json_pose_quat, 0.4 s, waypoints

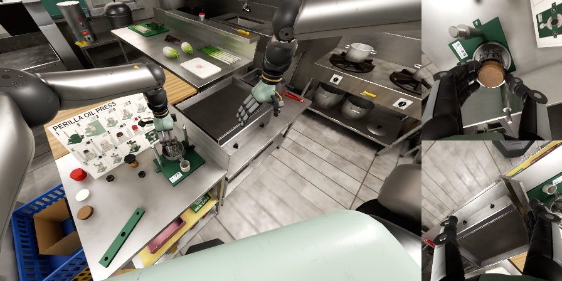R 514 -302 332, 0 0 -100, 0 100 0, 126, tips 0 -75 145, 23 74 147, 0 74 147, -23 74 147. L 622 62 180, -1 1 -100, 100 -1 -1, 50, tips 0 33 145, 23 -30 147, 0 -35 147, -23 -30 146. Base. Camera 131 -20 726, 61 -15 -78, -24 -97 0
{"right": {"position": [0.514, -0.302, 0.332], "rotation": [0.001, 0.000, -1.000, -0.001], "gripper": 0.126, "thumb": [0.000, -0.075, 0.145], "index": [0.023, 0.074, 0.147], "middle": [0.000, 0.074, 0.147], "ring": [-0.023, 0.074, 0.147]}, "left": {"position": [0.622, 0.062, 0.180], "rotation": [0.005, -0.710, -0.704, -0.001], "gripper": 0.050, "thumb": [0.000, 0.033, 0.145], "index": [0.023, -0.030, 0.147], "middle": [0.000, -0.035, 0.147], "ring": [-0.023, -0.030, 0.146]}, "base": [0.000, 0.000, 0.000]}

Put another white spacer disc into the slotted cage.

{"right": {"rotation": [0.000, 0.000, -1.000, 0.000]}, "left": {"position": [0.623, 0.062, 0.196], "gripper": 0.064, "thumb": [0.000, 0.041, 0.144], "index": [0.023, -0.039, 0.147], "middle": [0.000, -0.041, 0.147], "ring": [-0.023, -0.039, 0.146]}}
